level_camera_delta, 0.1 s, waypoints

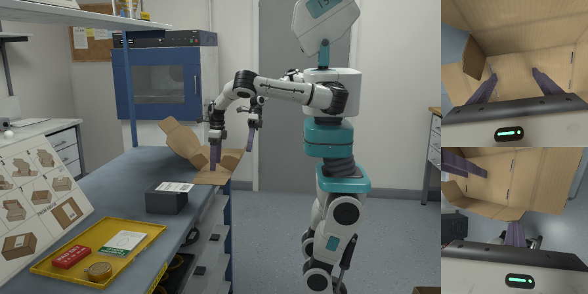R 130 489 1742, -21 86 -46, 14 49 86, 0. L -35 505 1560, -6 100 1, 20 0 98, 100. Base. Camera 1400, -1 26 96, 100 3 0

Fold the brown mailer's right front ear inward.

R445506498502500498500 L500509500501500500501 B500500500
